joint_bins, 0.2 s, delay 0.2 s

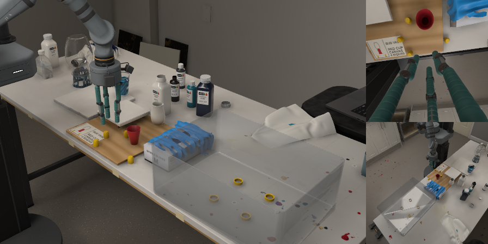R joints 18 -79 46 100 -11 39 107, 399 291 152, 0 -1 -100, 83 56 0, 39. Torso joints 832. Base. Camera 1583 -515 904, -63 61 -48, 70 71 0

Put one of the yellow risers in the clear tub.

134 109 138 137 135 105 127 79 125 128 128 128
